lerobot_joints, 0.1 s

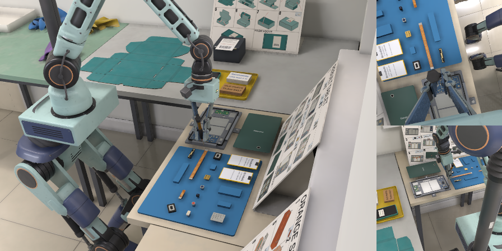R joints -29 28 -17 113 -4 42 106, 460 64 839, 1 -18 -98, -100 -1 0, 12. Torso joints 283. Base. Camera 889 -959 1642, -35 75 -57, 93 37 -8
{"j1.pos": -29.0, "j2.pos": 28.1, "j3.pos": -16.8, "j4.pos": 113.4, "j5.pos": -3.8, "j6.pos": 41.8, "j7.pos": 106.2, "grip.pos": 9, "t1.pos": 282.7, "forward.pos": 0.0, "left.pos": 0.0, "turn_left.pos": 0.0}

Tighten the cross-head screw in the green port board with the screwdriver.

{"j1.pos": -24.4, "j2.pos": 26.8, "j3.pos": -14.1, "j4.pos": 114.3, "j5.pos": 0.6, "j6.pos": 40.4, "j7.pos": 100.8, "grip.pos": 7, "t1.pos": 282.7, "forward.pos": 0.0, "left.pos": 0.0, "turn_left.pos": 0.0}
